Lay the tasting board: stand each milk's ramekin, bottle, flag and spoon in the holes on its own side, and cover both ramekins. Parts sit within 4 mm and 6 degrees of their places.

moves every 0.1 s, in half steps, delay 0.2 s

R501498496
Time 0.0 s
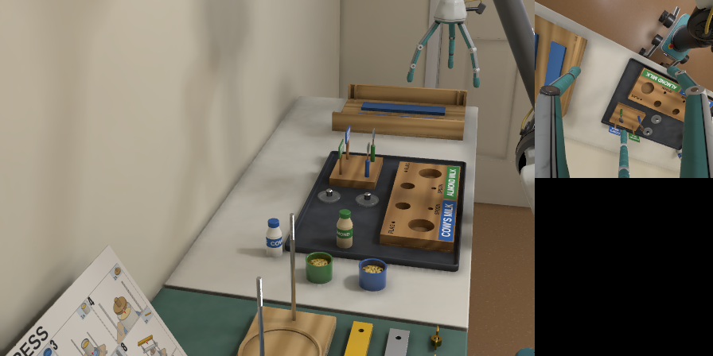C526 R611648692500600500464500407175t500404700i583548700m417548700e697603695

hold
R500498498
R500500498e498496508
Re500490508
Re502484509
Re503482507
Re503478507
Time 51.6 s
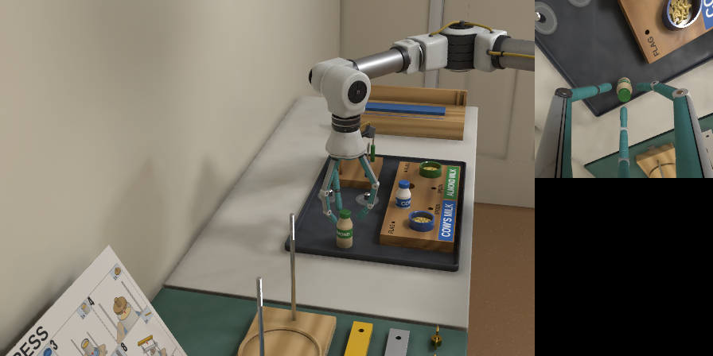C526 R535694588500600500524500403052t500468700i529517700m472516699e606615641

R502516498t500506499i494497499m506496499
Rt500499501i503502501m497501501
Rt500501501i499500501m501499501
R500500498t500505501i498499501m503499501
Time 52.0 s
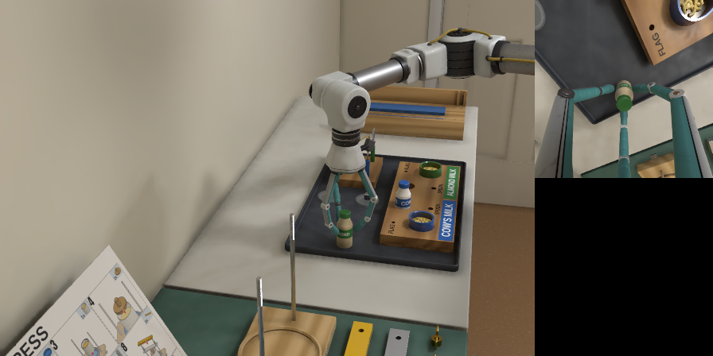C526 R535700588500600500524500403039t500474699i522513698m478513699e606619641

Rt500505500i492495500m504498500
Rt500506500i496497500m505498500
Rt500501500i501500500m504497500
Ri499499500m501500500
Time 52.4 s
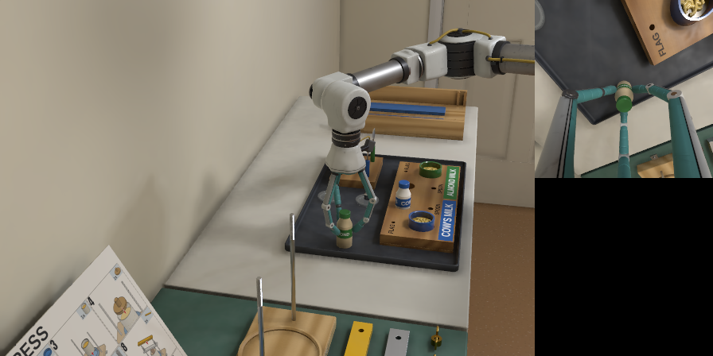C526 R535700588500600500524500403033t500477700i519512700m480512699e606619641

Rt500507498i490494497m507495497
Rt500512496i482490494m513492495
Rt500512496m514492495
hold
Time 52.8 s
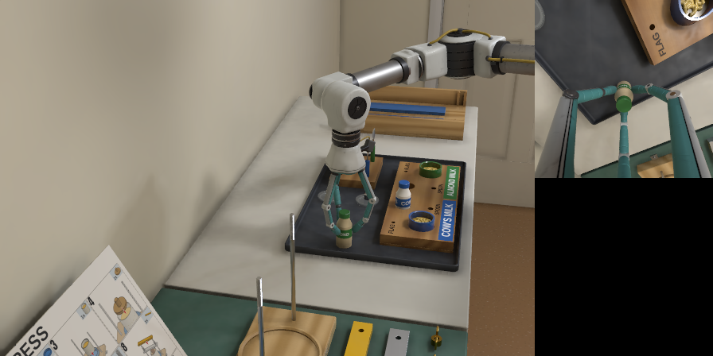C526 R535700588500600500524500403031t500478700i519511700m481511699e606619641

Ri486490495
Rm515493495
hold
hold
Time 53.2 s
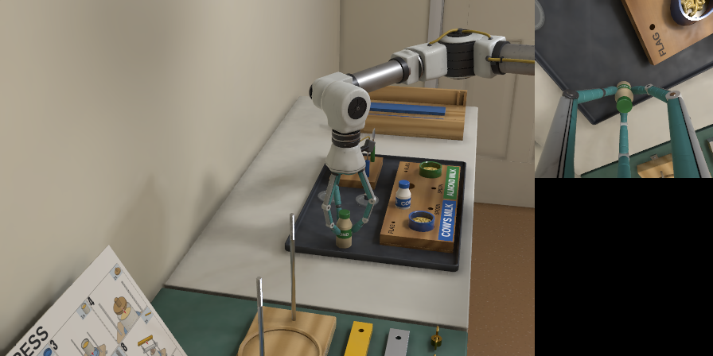C526 R535700588500600500524500403029t500479699i518511699m481510699e606619641

R502474498
R504446499
R509410506
R516388513e515442517
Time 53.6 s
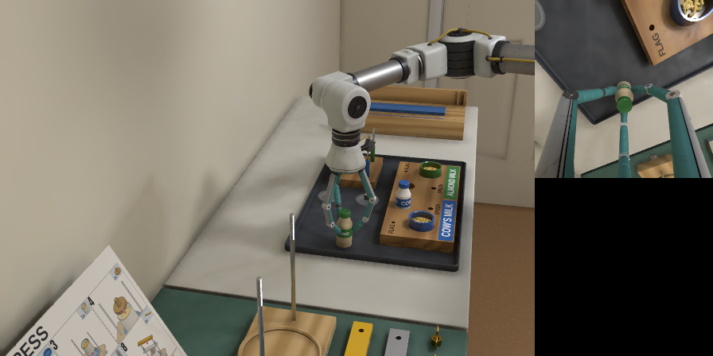C526 R535699588500600500524500403029t500479699i518511699m482511699e606619641

R527378530t500511497i484489494m515492495
R540382545t500513496i482488493m517491494
R557398563t500515496i479487492m519490493
R567418579t500515495m520489492
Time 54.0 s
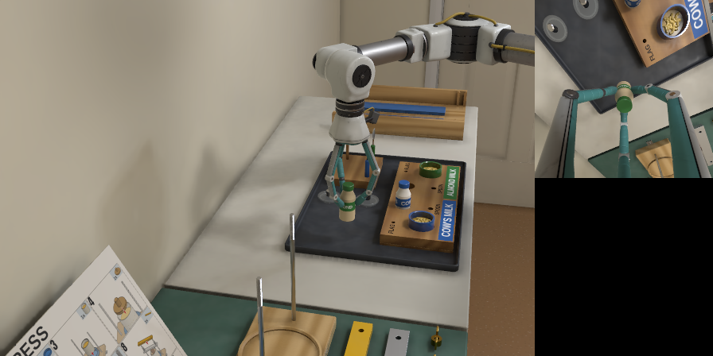C526 R537682591500600500524500403029t500479699i518511699m482511699e608611644

R577444591
R584466599
R587484602
R587492602
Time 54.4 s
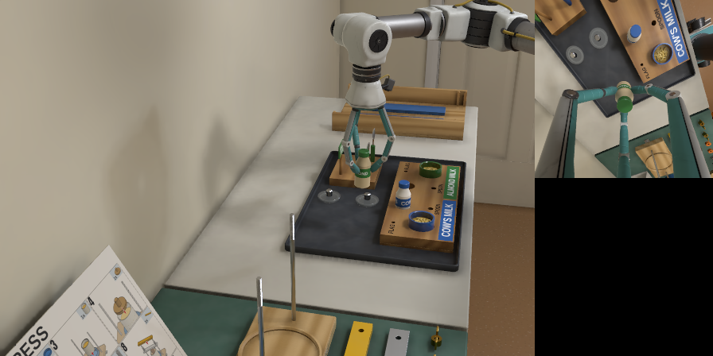C526 R548670604499600500524500403029t500480699i518511699m482511699e620604653

R587498604
R587504602
R584514599
R581524594e609510528
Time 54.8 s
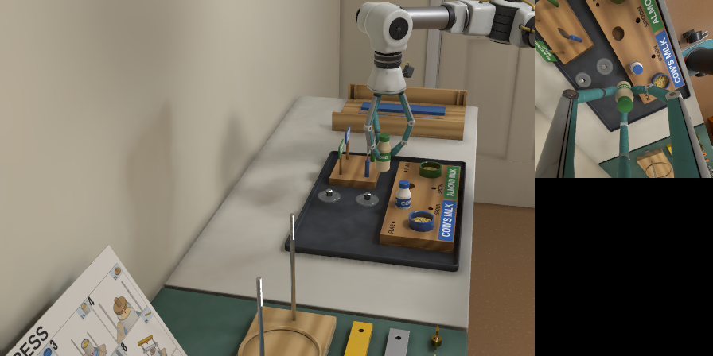C526 R561669622500600500524500403029t500480698i518511699m482511699e638605662

R572536586i478486492m520490493
R564548574
R553562560
R542574545
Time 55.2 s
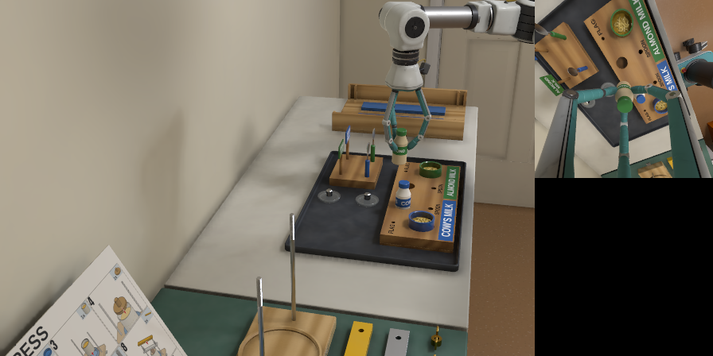C526 R574673637500600500524500403029t500480698i518511699m482511699e655607668

R527574530
R515570515
R507550506
R504530501
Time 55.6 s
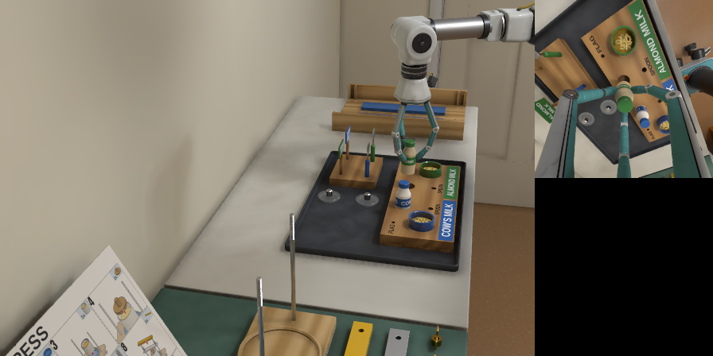C526 R580685645500600500524500403029t500480698i518511699m482511699e665611669

R502512498
hold
hold
R501498496
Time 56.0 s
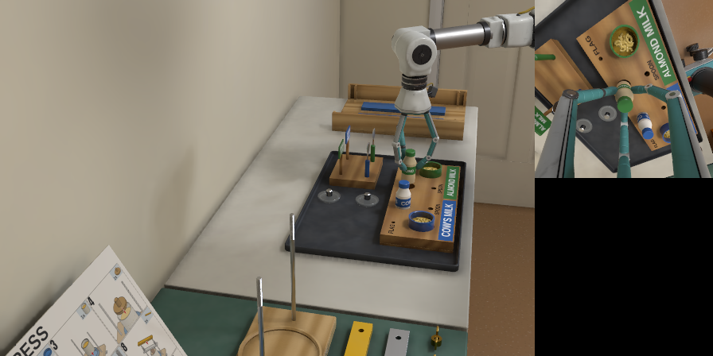C526 R581691646500600500524500403029t500480698i518511699m482511699e666613669

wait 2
R500500498
R500504498496500497500
R500508500
R500510500496500497500
R500512500
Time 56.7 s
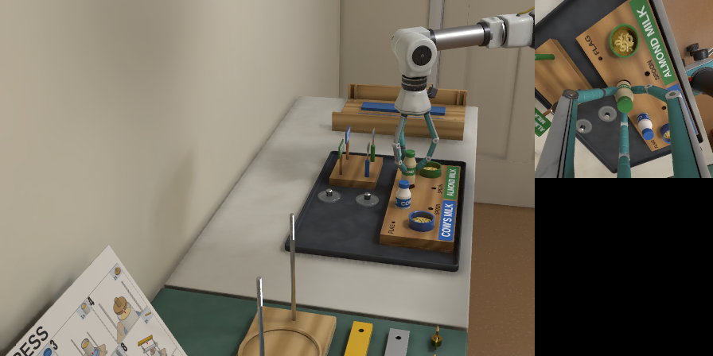C526 R581691646500600499524499403029t500480698i518511699m482511699e666613669

R500512498t501514496i478487491
R501512496
R501512496
R501512496
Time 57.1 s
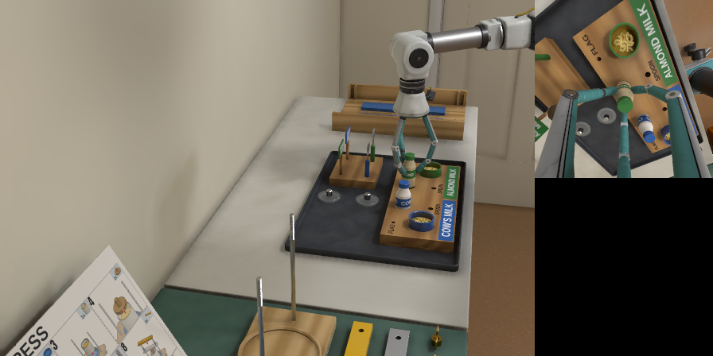C526 R581694646502600498524497403029t500480698i518511699m482511699e666614669

R500512498
R500512498
R500512498
R503510496
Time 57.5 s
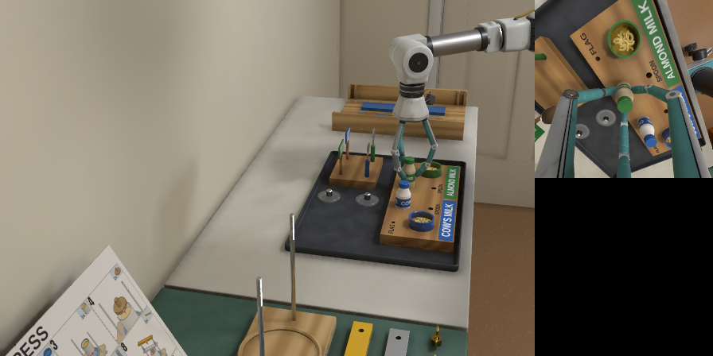C526 R581696646502600498524498403029t500480699i518511699m482511699e665615669

hold
R503502496t500507498i488493496m510495497
R500500498t500499500i500500501m500500501
R500500498i501500500m499500500
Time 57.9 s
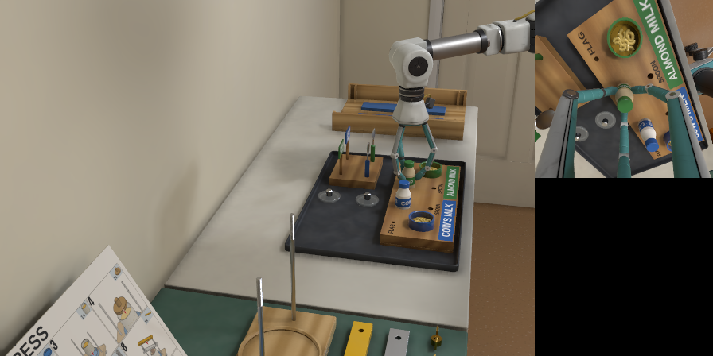C526 R581698646502600498524497403029t500480699i518511699m482511699e665615669

Rt500499500i501501500m499501500
Rt500498500i501501499m499501499
Rt500498500i502501500m498501500
Rt500491500i508504500m493504500
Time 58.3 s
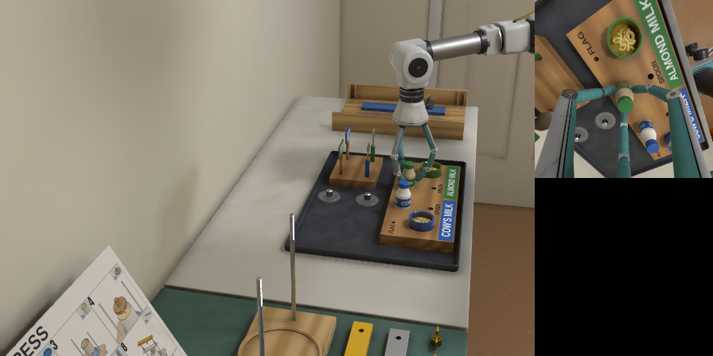C526 R581699646502600498524497403033t500478699i520512700m480512699e665616669

Rm492504500
Rt500493501
Rm497501500
hold
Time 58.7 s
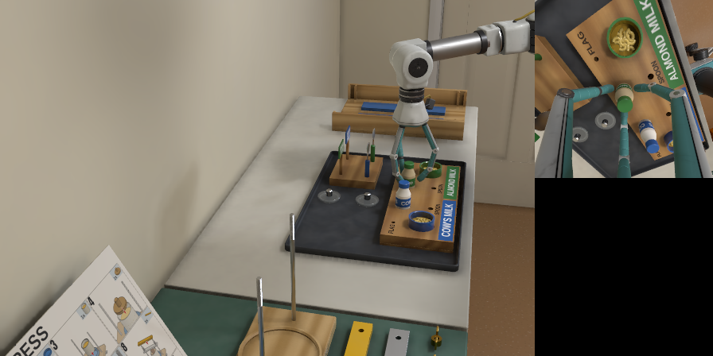C526 R581699646502600498524498403047t500470699i526516700m475515699e665616669

hold
R501464496
R501428496
R501392496e508468502
R500376500t500503500i497498500m502499501e504462501
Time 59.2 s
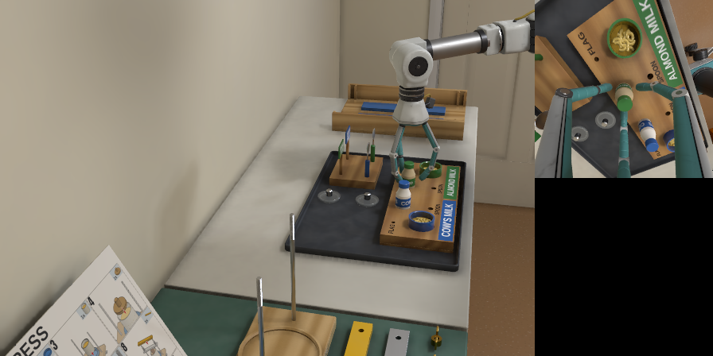C526 R581697646502600498524498403052t500467700i528517700m472516699e665615669

R489376514t500506500i495497500m504498501
R477384534m504498500
R457412561t500502499i497498499m503498499
R442438582502500500500t500507498i491494497m510494497
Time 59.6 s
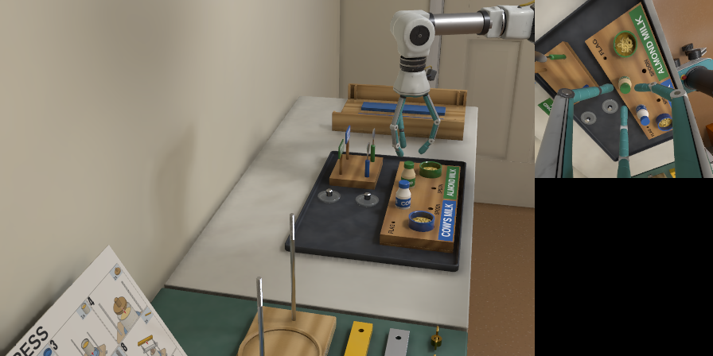C526 R580678647501600498524498403045t500472700i525515700m474515700e666610669

R431464598t500503499i497498499m503498499
R427480606t500507499i493496498m507496498
R425490609t500497502i504503502m496502502
R426498609t500497501
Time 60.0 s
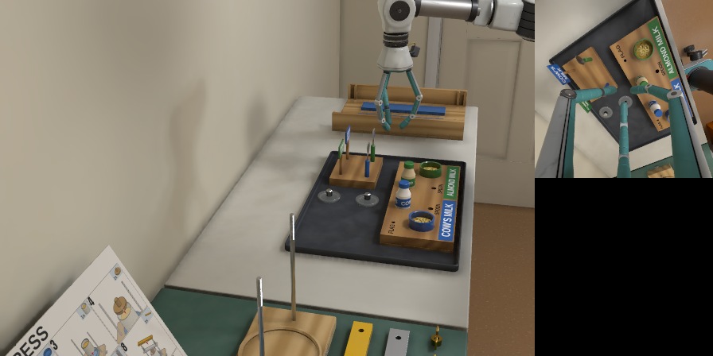C526 R570668661501600498524498403031t500477698i519510698m481511698e659606668

R427504607504500503500
R430512604
R436520595
R445530581506500501500
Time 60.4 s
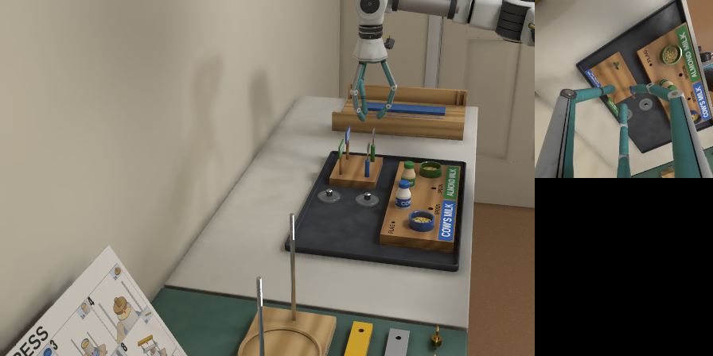C526 R558668679501600498524497403038t500475699i522513700m478513700e646606665

R460538557
R477542534
R489534516
R497522505
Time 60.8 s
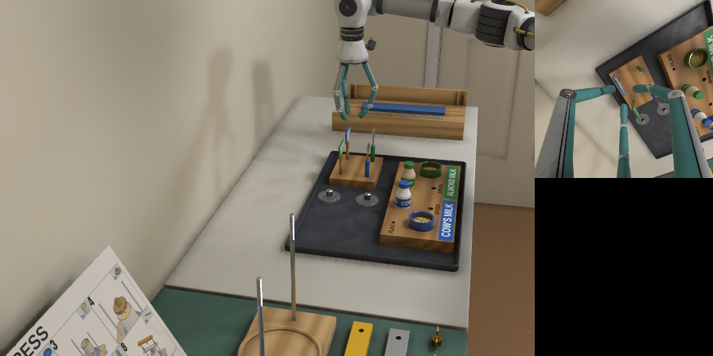C526 R548673691501600499524499403038t500475699i522513700m478513700e633606660

R500510500
R500504498
hold
R503498496
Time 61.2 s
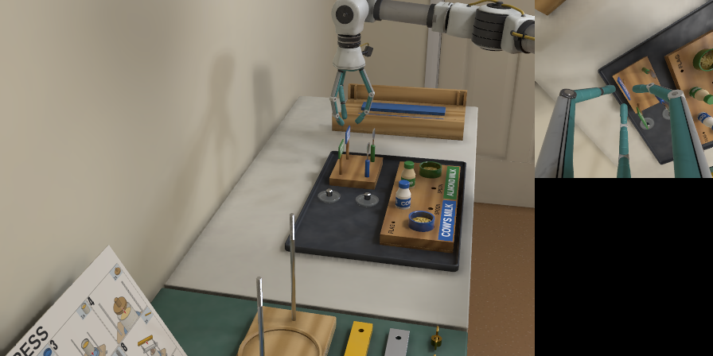C526 R547677693501600500524500403038t500475699i522513700m478513700e630608659

hold
hold
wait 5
R501522494
R501550494
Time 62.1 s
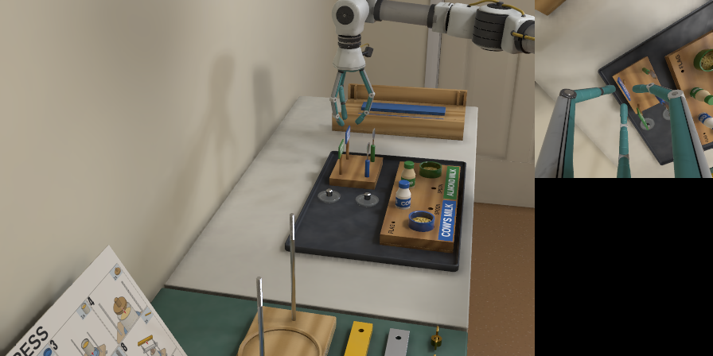C526 R547678693500600500524500403038t500475699i522513700m478513700e631609659

R501580494
R503594496t500502500i497498500m503498500
R503588496t500508500i493495500m505497500
R503570496t500510500i495497500m505497500
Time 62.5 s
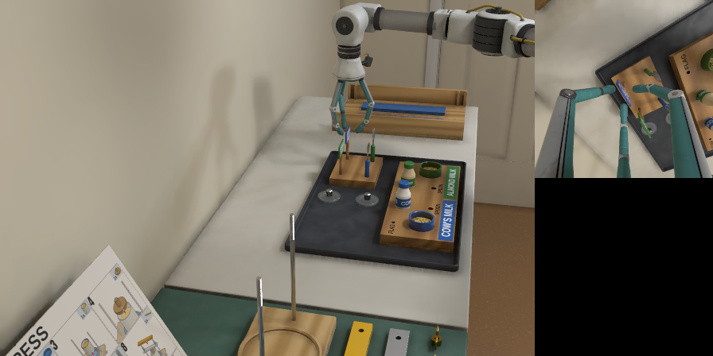C526 R547686693501600500524500403038t500475699i522513700m478513700e631611659

R501542496t500504500i495497500m505497500
Ri499500500m501499500
R503504496t500504499i493496498m507496498
Rt500502500i498499500m503499500
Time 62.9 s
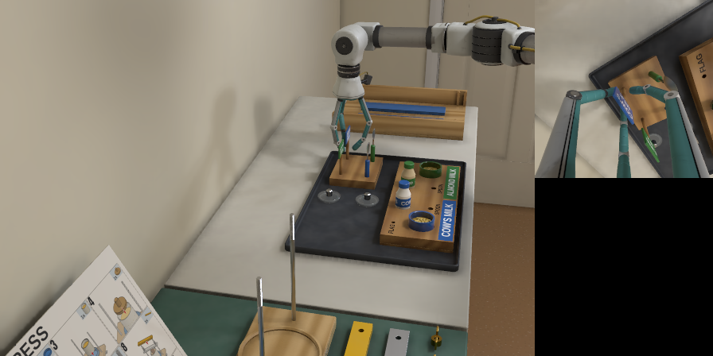C526 R547698693501600500524500403023t500483699i516509700m484509700e630617659

R503498496t500504500i497498500m504498500
Rt500501500i498499500m502499500
Rt500505499i493496498m507496498
Rt500503500i497498500m503498500
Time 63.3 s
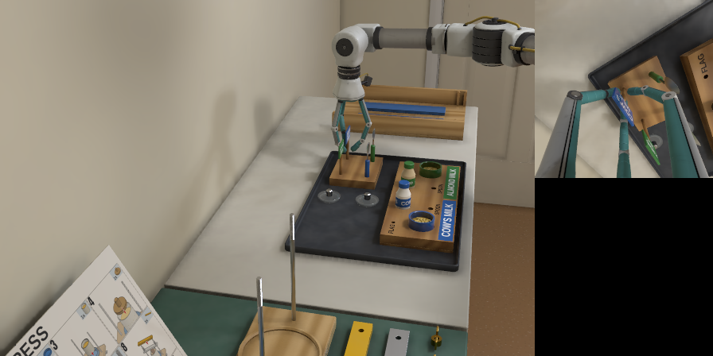C526 R547698693500600500524500403016t500485699i512507699m488507700e631618659

Rt500503501i497499501m503498501
Rt500503501i498499501m502499501
Rt500504500i497498500m504498500
Rt500501499i499499499m502499499
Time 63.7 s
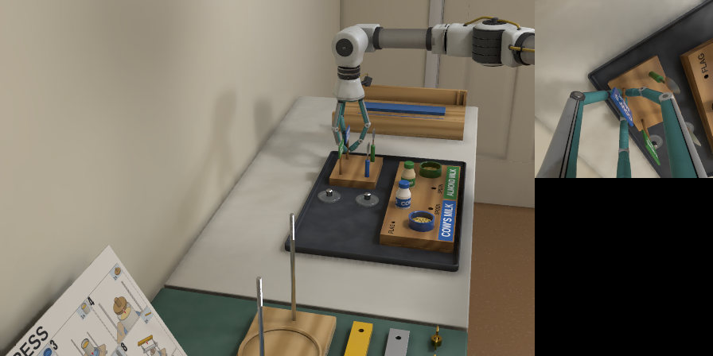C526 R547698693500600500524500403007t500489699i508505699m492505700e630618659

Rt500505498i494496497m507496497
Ri492495497m507495497
Ri493496497
hold
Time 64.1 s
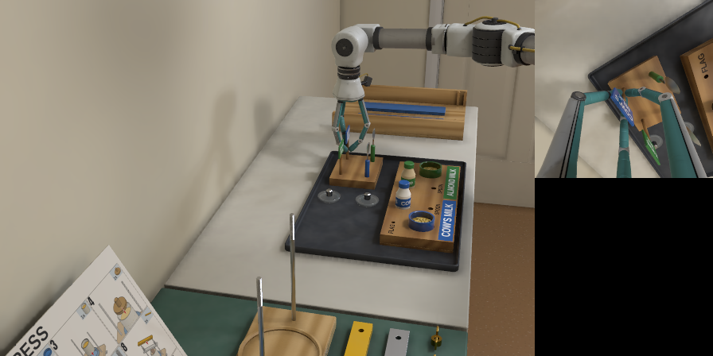C526 R547698693500600500524500403004t500490699i507504699m493504699e630618659

Rt500505498
Ri494497498m506497497
hold
hold
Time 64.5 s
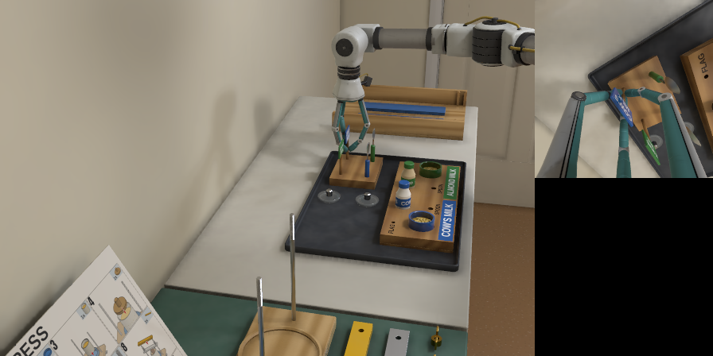C526 R547698693500600500524500403004t500490699i507504699m493504699e630618659

R503474496t500508498i490494496m510494496
R503446496t500509497i489493495m511493495
R504408493
R503382486i489493495m511493495
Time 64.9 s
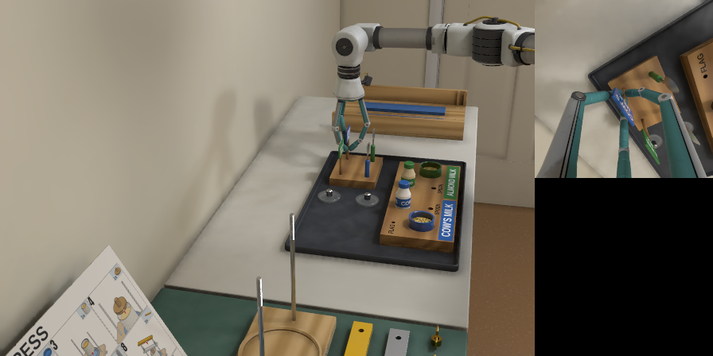C526 R547697693500600500524500403003t500491699i507504699m494504699e631618659

R506368473e507440504
R509366457500500500500
R514378431
R517394408
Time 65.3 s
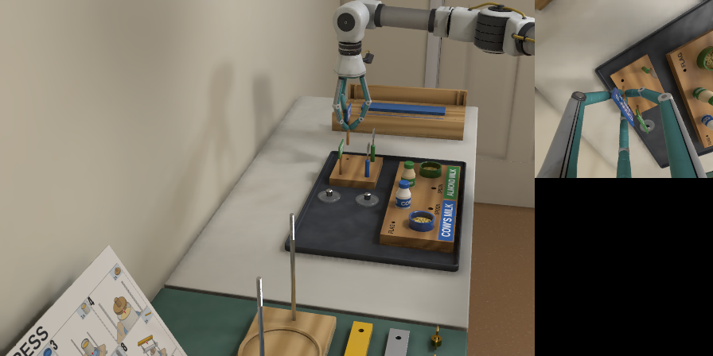C526 R548679691500600500524500403003t500491699i506504699m494504699e632610660

R522422384
R523446370
R525470360
R525484356
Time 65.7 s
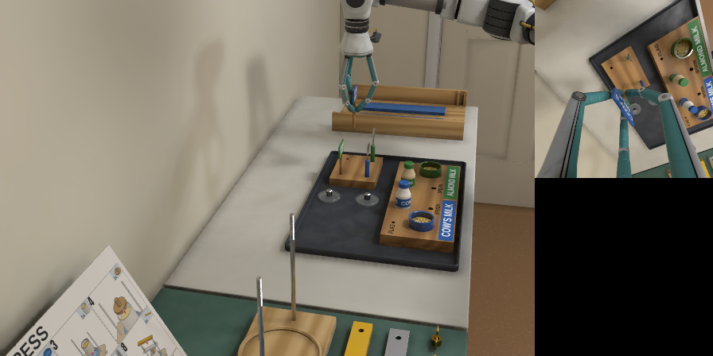C526 R550663676500600501524501403003t500491699i506504699m494504699e638603662

R526492354
R527496357
R527498357e502498500
R526500354
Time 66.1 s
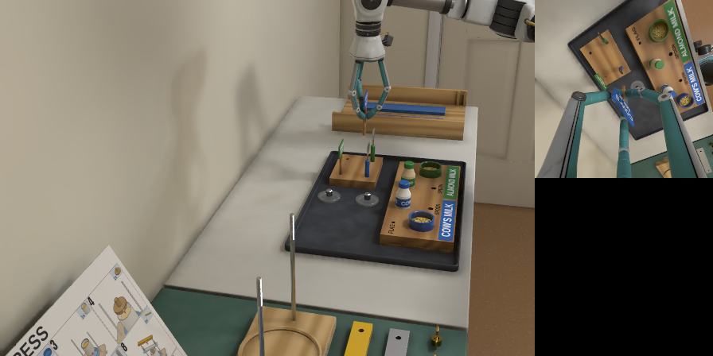C526 R554660654500600501524501403003t500491699i506504699m494504699e642602664

R526502354
R526508354
R525518360
R523532366
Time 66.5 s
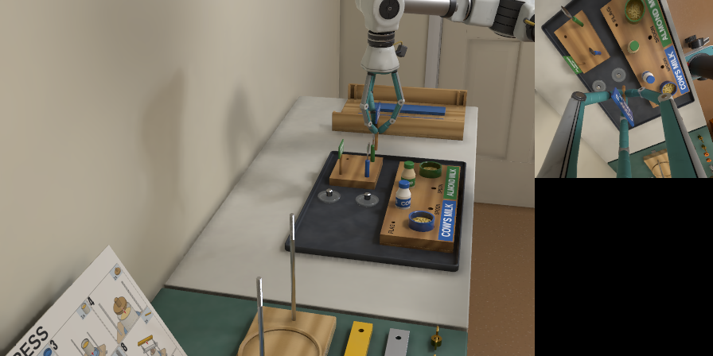C526 R558661631500600501524501403003t500491699i506504699m494504699e640602663

R521550380
R519566396
R515586417
R513600435
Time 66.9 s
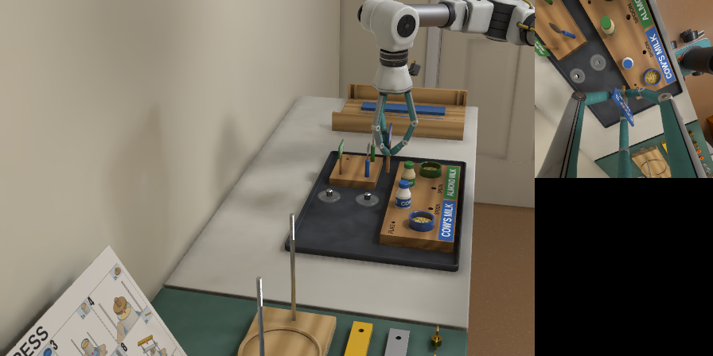C526 R562667610500600501524501403003t500491699i506504699m494504699e635603661

R508598459e489540496
R505586476
R502558488
R503534495
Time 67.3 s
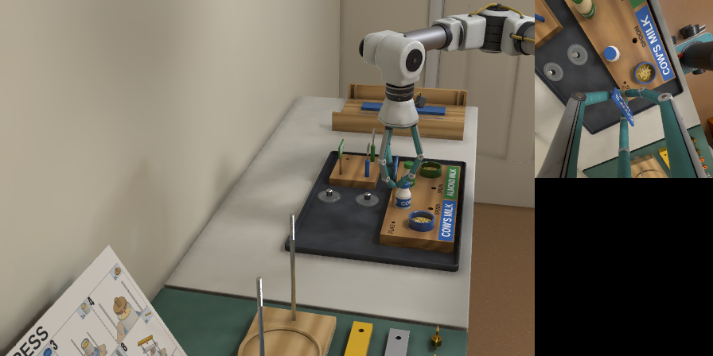C526 R564682600500600501524500403003t500491699i506504699m494504699e630610659

R503514496500498502500
hold
R500500498
hold
